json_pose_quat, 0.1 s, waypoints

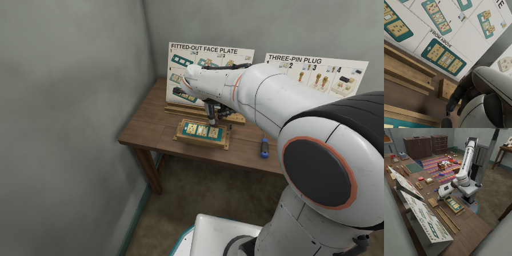R 546 153 62, -14 -22 -97, 91 -40 -4, 3, tips 24 48 154, 26 85 157, 8 62 105, -14 57 94, -30 55 84. Base. Camera 18 173 606, 65 13 -75, 20 -98 0
{"arm": {"position": [0.546, 0.153, 0.062], "rotation": [0.055, 0.829, 0.543, -0.119], "gripper": 0.003, "thumb": [0.024, 0.048, 0.154], "index": [0.026, 0.085, 0.157], "middle": [0.008, 0.062, 0.105], "ring": [-0.014, 0.057, 0.094], "little": [-0.030, 0.055, 0.084]}, "base": [0.000, 0.000, 0.000]}

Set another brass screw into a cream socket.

{"arm": {"position": [0.589, 0.096, 0.062], "rotation": [0.088, 0.824, 0.532, -0.171], "thumb": [0.025, 0.048, 0.154], "index": [0.025, 0.085, 0.157]}}
